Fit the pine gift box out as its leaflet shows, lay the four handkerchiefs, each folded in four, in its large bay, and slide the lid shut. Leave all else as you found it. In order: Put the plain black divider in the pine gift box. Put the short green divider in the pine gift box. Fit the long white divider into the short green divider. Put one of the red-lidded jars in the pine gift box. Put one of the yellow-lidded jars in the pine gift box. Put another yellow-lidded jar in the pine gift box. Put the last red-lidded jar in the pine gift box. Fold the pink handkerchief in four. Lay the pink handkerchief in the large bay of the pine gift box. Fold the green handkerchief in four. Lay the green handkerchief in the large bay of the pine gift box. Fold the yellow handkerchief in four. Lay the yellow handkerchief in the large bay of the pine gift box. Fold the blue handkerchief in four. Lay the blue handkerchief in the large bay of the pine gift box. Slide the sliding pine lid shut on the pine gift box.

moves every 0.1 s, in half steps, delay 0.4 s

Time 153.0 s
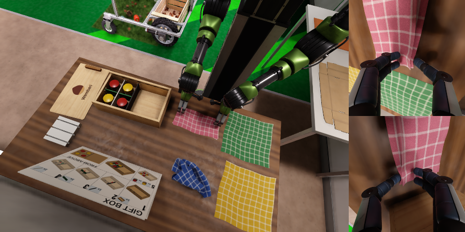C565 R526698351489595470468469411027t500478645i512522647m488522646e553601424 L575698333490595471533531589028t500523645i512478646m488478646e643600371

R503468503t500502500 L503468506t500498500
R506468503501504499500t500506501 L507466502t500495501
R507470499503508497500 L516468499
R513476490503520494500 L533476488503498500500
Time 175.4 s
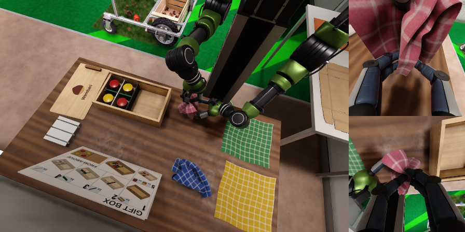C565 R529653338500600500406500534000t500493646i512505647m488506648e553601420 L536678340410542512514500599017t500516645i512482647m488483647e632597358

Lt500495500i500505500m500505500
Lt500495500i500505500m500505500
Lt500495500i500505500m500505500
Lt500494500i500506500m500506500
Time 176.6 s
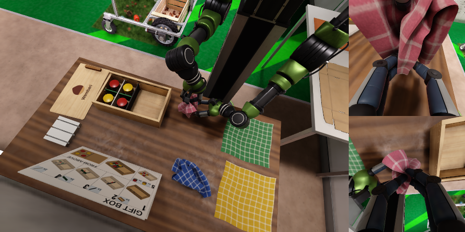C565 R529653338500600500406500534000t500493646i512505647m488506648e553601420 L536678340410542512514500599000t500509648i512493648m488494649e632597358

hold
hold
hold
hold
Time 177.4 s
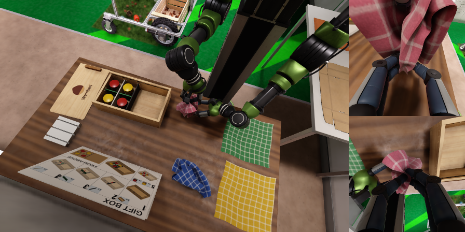C565 R529654338500600500406500534000t500493646i512505647m488506648e553601420 L536678340410542512514500599000t500506646i512494647m488495647e632597358

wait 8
L504498502
R501500501 L507498502501500499500
L514496500500500497500
R501502501 L520494498500502497500
L528492498499504496500
R501502501 L533490497500504494500
R501504501 L535488497500504494500
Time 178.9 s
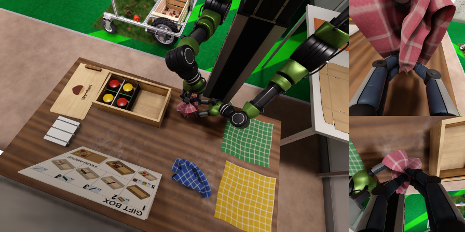C565 R529654338500600500406500534000t500493646i512505647m488506648e553601420 L536678340410542512514500599000t500506646i512494647m488495647e632597358

R501506501 L535484497500504494500
R501508501 L534482498499504493500
R501510501 L533480499497502491500
R501512501 L531478501499502490500
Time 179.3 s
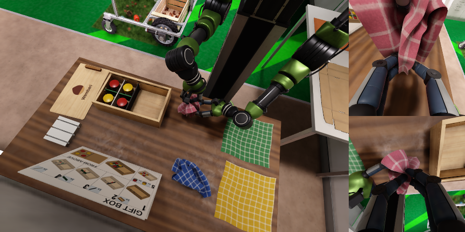C565 R529654338500600500406500534000t500493646i512505647m488506648e553601420 L540677339411544514515500599000t500506646i512494647m488495647e636598361

R501512501 L528474501497502489500
R501514501499500501500 L527472499497504489500
R501514501 L525472501497504489500
R503514503 L524474499497504491500
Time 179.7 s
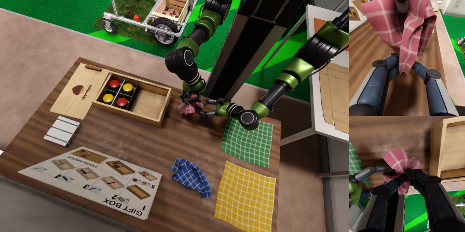C565 R529655338500600500406500534000t500493646i512505647m488506648e553601420 L546674339414548515517500599000t500506646i512494647m488495647e641599364

R501510501 L521476502499502493500
R501508501 L516482502500502494500
L511488503499502496500
L507494502
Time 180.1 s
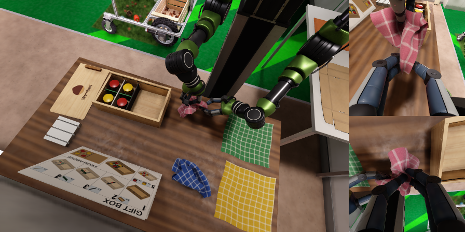C565 R529658338500600500406500534000t500493646i512505647m488505648e553601420 L550670338417554516519500598000t500506646i512494647m488495647e645600368

Li500511495
L504498502500500500500
hold
hold
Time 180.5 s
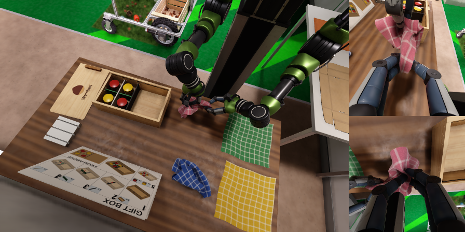C565 R529660338500600500406500534000t500493646i512505647m488505648e553601420 L553667338420557517520499598000t500505646i512494647m488495647e647601370

hold
hold
hold
hold
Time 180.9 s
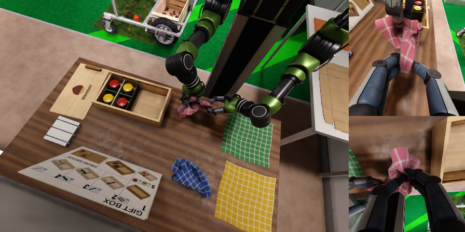C565 R529660338500600500406500534000t500493646i512505647m488505648e553601420 L553667338420558517520500598000t500505646i512494647m488495647e648601371

hold
hold
hold
hold
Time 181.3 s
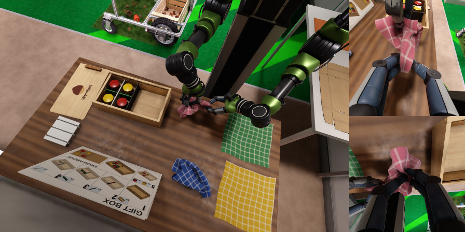C565 R529660338500600500406500534000t500493646i512505647m488505648e553601421 L553667338420557517520500598000t500505646i512494647m488495647e648601371

R497500497 L500500497
R495502491 L497500491
R491506481 L491502481499502499500
R485510473 L485504470500504497500
R480512461 L478506460499506496500
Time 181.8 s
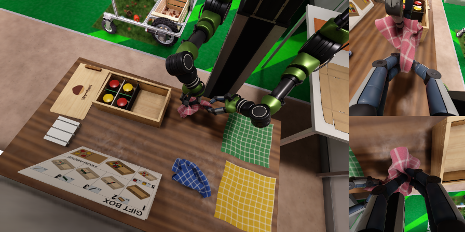C565 R529660338500600500406500534000t500493646i512505647m488505648e553601421 L553667338420557517520500598000t500505646i512494647m488495647e648601371

R476514451 L477508453499506496500
R474514447 L474508450499506496500
R474514447 L473510448499506496500
R473516448 L473510448499506496500
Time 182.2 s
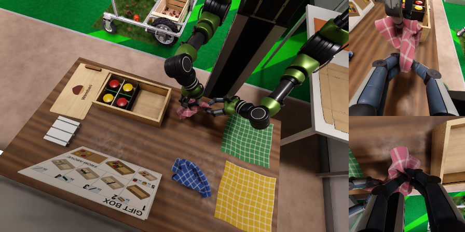C565 R528661336500600500406500534000t500493646i512505647m488505648e552601418 L552667336420558517521500598000t500505646i512494647m488495647e645600368

R476518451 L476512451499506496500
R481522463 L484514463497504494500
R488526476 L491514476497502491500
R495530489 L497516489496502490500
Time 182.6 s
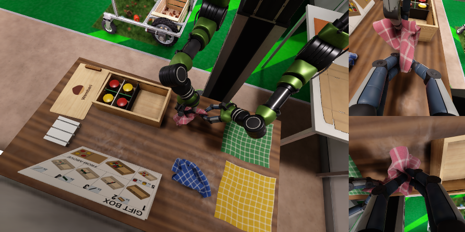C565 R523663327500600500406500534000t500493646i512505647m488505648e547601409 L548669328422560520524500597000t500505646i512494647m488495647e637598358

R500530494 L503518497495500489500
R508530500 L511520503496500490500
R517530506 L518522508496500490500
R521530510 L522522512497500491500
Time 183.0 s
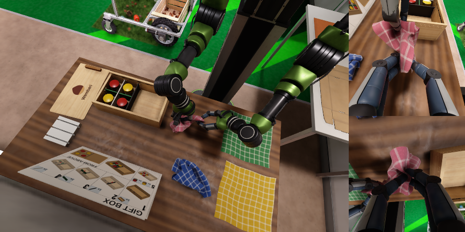C565 R520667320500600500406500534000t500493646i512505647m488505648e543600402 L544672321425562521527500596000t500505646i512494648m488495647e630593349

R525528515 L525522515499500493500
R526526516 L528520515499500493500
R526526516 L529520516499500493500
R528526515 L531520518499500493500
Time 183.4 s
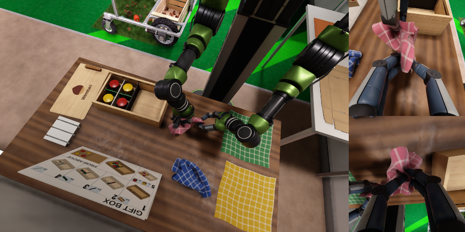C565 R520672319500600500406500534000t500493646i512505647m488505648e543600401 L545675320429567520527500596000t500505646i512494648m488495647e628593348

R528526515 L529520516497500494500
R529524516 L531520518497500494500
R529524516 L531518518497500494500
R529522516 L532518516499500493500
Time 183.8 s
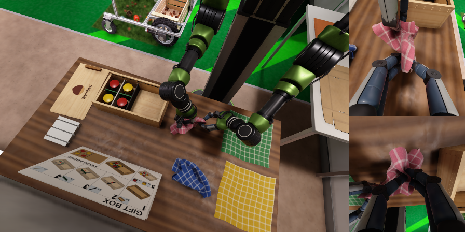C565 R524677322500600500406500534000t500493646i512505647m488505648e544600403 L549679322432570519527500596000t500505646i512494648m488495647e630594350

R531522515 L532518516499500493500
R532522516 L532518516
R529522516 L532518516497500494500
R529522516 L532518516497500494500
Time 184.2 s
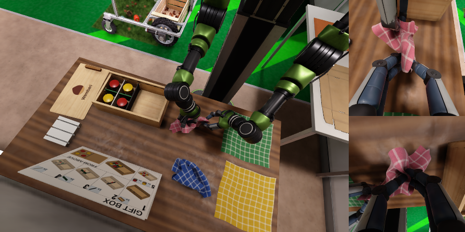C565 R529682324500600500406500534000t500493646i512505647m488505648e546601406 L554683325434573518527500596000t500505646i512494648m488495647e633596353

R529522516 L531518515497500494500
R531524518 L532518516499500493500
R529522516 L531518518
R531520515 L529516516499500496500
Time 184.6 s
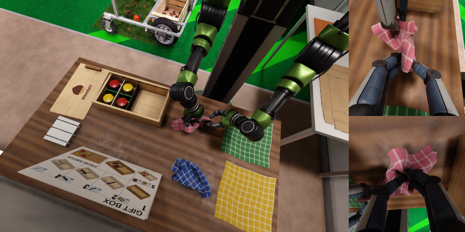C565 R534685326500600500406500534000t500493646i512505647m488505648e548601408 L559686327437575518527500596000t500505646i512494648m488495647e636597356

R529518513 L531516515499502496500
R529518513 L531516515497502494500
R528518515 L529514513
R528518515 L529514513499500496500
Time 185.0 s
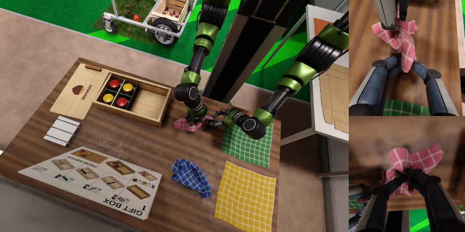C565 R539689329500600500406500534000t500493646i512505647m488505648e549601411 L564690330439578517527500596000t500505646i512493648m488495647e638598359

R528518515 L529514513
R528516512 L529514513499500496500
R528516512 L529514513499500496500
R525514512 L528512512
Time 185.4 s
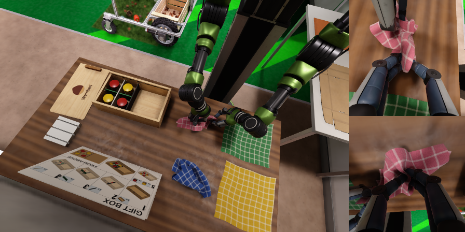C565 R544693331500600500406500534000t500493646i512505647m488505648e549601412 L568693332442580517527500596000t500505646i512493648m488495647e641599361

R522512512 L525510512500500497500
R517510509 L520508509
R511506506 L513504507499500499500
R506504503 L507502504499500499500
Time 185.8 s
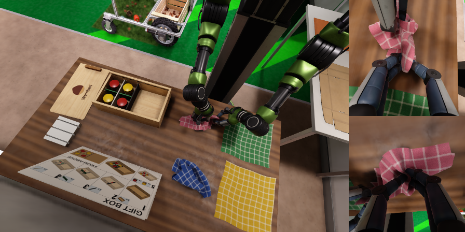C565 R549695333500600500406500534000t500493646i512505647m488505648e550601414 L573695334443581516527500596000t500505646i512493648m488495647e643600363

hold
hold
hold
Rt500517491i500487494m500486493
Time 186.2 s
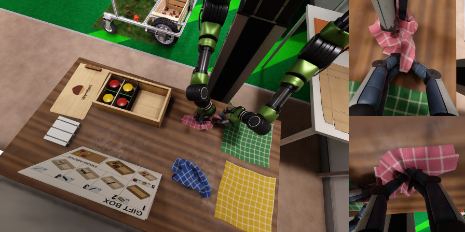C565 R552697334500600500406500534000t500493646i512505647m488505648e550601415 L576697335444581516527500596000t500505646i512493648m488495647e644600365

Rt500509494i500494496m500493495
Rt500494498i500508499m500507498
Rt500484500i500517500m500516499
Rt500482500i500518500m500519500
Rt500486501m500514501
Rt500495500i500506500m500506500
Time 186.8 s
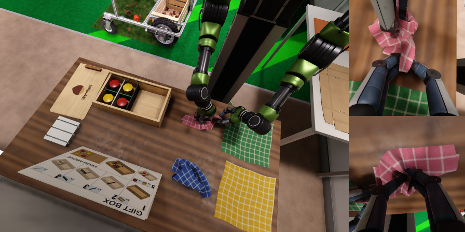C565 R552698334500600500406500534000t500493645i512505647m488505647e550601415 L576697335445582516527500596000t500505646i512493648m488495647e644600365

Ri500501500m500502500
hold
hold
R501496501t500492500i500508500m500508500
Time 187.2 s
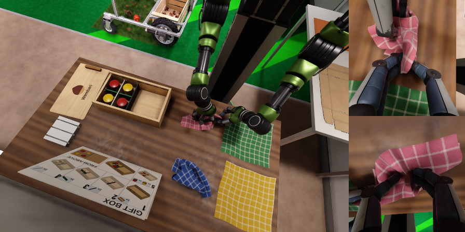C565 R552698334500600500406500534030t500476645i512523646m488522646e550601415 L577697335445582516527500596000t500505646i512493648m488495647e645600365

R501492501
R501484501
R500478503
R500470503
R501464501
R500460503
R498460504500498500500
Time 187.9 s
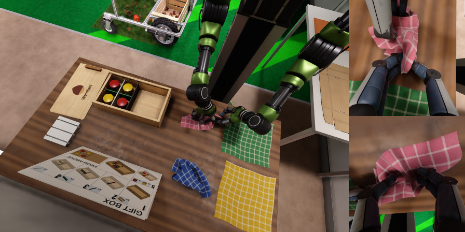C565 R552697334500600500406500534044t500469645i512530646m488530646e550601416 L576697335445582516527500596000t500505646i512493648m488495647e644600365

R493466507500490500500
R487472510499480501500
R480482514497468503500
R474488516497460503500
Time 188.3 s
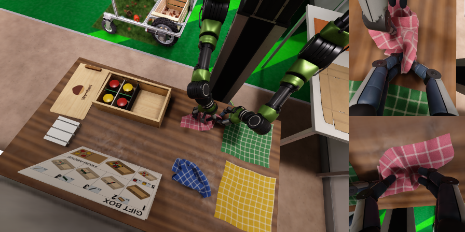C565 R552691334500600500406500534046t500468645i512531646m488531646e551601418 L576697335445582516527500596000t500505646i512493648m488495647e644600365

R470492518497456503500
R468494519497454503500
R470494520497454503500
R470494520497454506500
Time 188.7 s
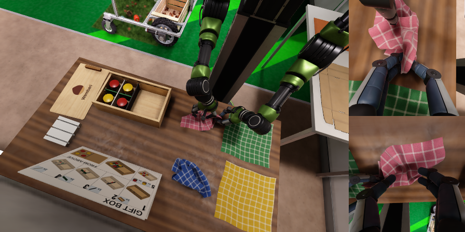C565 R550686335499600499403500525046t500468645i512531646m488531646e551601420 L576697335445582516527500596000t500505646i512493648m488495647e644600365

R470494520497454506500
R470494520497454506500
R470496520497456503500
R471496519497456503500
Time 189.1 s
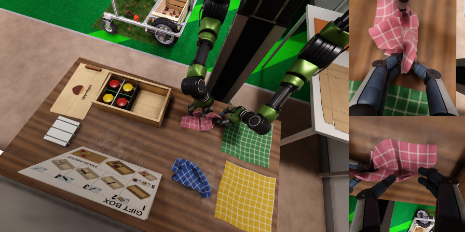C565 R545685338498600496400498499046t500468645i512531646m488531646e551601419 L576697335445582516527500596000t500505646i512493648m488495647e644600365

R474498519497456506500
R478500518496454507500
R484500515496454507500
R487500515496456510500
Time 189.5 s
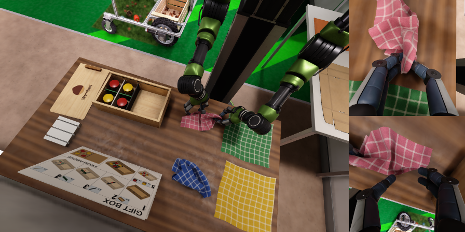C565 R540685341497600493404495473046t500468645i512531646m488531646e551601418 L576697335445582516527500596000t500505646i512493648m488495647e644600365

R488502514496456510500
R488502514494456511500
R488504514494456508500
R488504514494456508500
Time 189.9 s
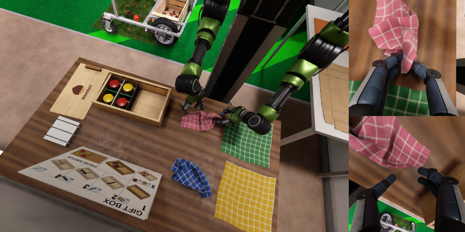C565 R535685344496599490414492450046t500468645i512531646m488531646e551601418 L576697335445582516527500596000t500505646i512493648m488495647e644600365

R490504512494460508500
R491502511496464510500
R494502508496474507500
R497500506498482504500
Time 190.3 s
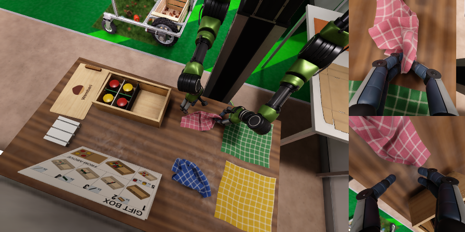C565 R533685346494599486430486430046t500468645i512531646m488531646e552601419 L576697335445582516527500596000t500505646i512493648m488495647e644600365

hold
hold
hold
hold
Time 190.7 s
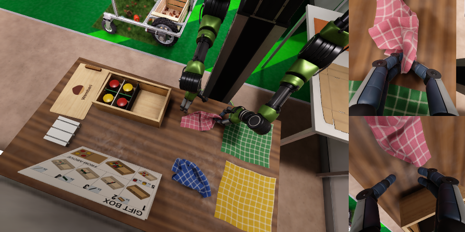C565 R532686348493598481447481417046t500468645i512531646m488531646e552601421 L576697335445582516527500596000t500505646i512493648m488495647e644600365

R500500500500504500500t500505500i500495500m500495500
R500500497500508500500
R502502490501518499500t500505500i500495500
R502502484504526496500t500502500i500499500m500499500
R502504479504536493500t500506498i500495499m500496499
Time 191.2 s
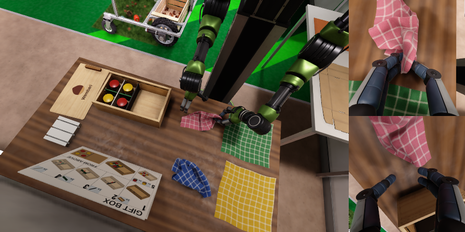C565 R531686348493598481451480415046t500468645i512531646m488531646e552601422 L576697335445582516527500596000t500505646i512493648m488495647e644600365

R502506476504542493500t500503500i500498500m500498500
R502506473504546493500t500508498i500494499m500494499
R502506473506546492500t500501500i500499500m500499500
R501504472506546492500t500497501i500501501m500501501
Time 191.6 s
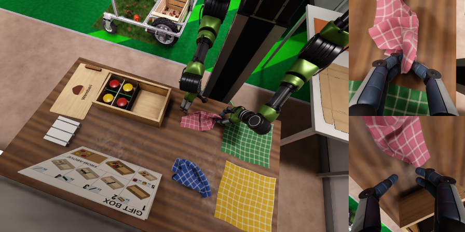C565 R531686346492598482444481419036t500473645i512526646m488526646e552601420 L576697335445582516527500596000t500505646i512493648m488495647e644600365

R501504472506546492500
R501504472507546493500t500497501
R502506473507546493500i500501500
R502506473504546493500
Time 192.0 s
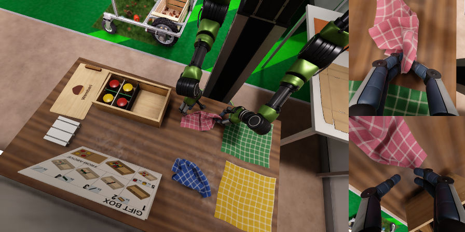C565 R532687342493599487425486435026t500479644i512522646m488522646e550601415 L576697335445582516527500596000t500505646i512493648m488495647e644600365

R502506473504548493500
R502506473504548493500
R501506472506546492500
R502510476504546493500
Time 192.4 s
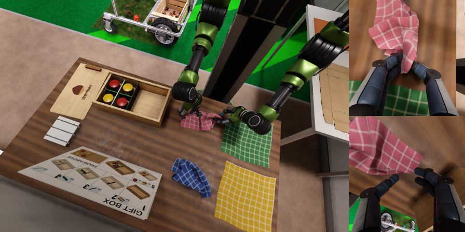C565 R532688337494600493410492457032t500475645i512524647m488524647e548601409 L576697335445582516527500596000t500505646i512493648m488495647e644600365

R502514476503544494500
R502522482502540496500
R502530484500536497500
R502532487500530500500
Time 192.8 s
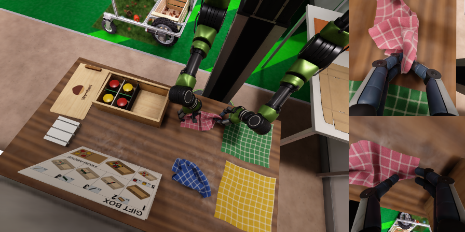C565 R532690333497600498402497483033t500475645i512524647m488524647e546601405 L576697335445582516527500596000t500505646i512493648m488495647e645600365

R502530490500526500500
R502522493500518500500
R502514496499512501500
R501508499
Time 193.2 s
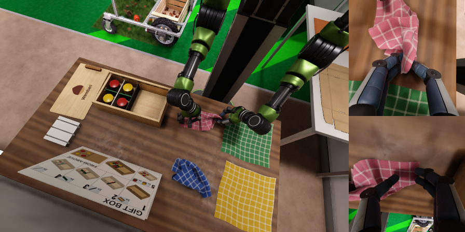C565 R532693329500600500400500507033t500475645i512524647m488524647e545600402 L576697335445582516527500596000t500505646i512493648m488495647e645600365

hold
R501500501499502499500
hold
hold
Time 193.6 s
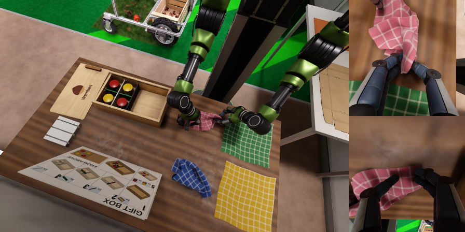C565 R532698327500600500402500519033t500475645i512524647m488524647e544600400 L576697335445582516527500596000t500505646i512493648m488495647e645600365

hold
hold
R501500501
R501502501
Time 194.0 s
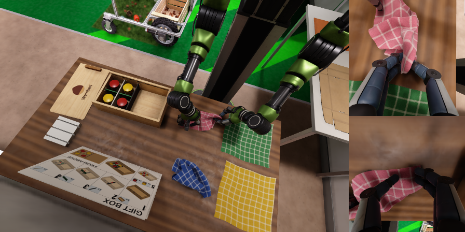C565 R532698327500600500402500520033t500475645i512524647m488524647e544600400 L576697335445582516527500596000t500505646i512493648m488495647e645600365

R501504501
R501504501
R501504501
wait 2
R501502501
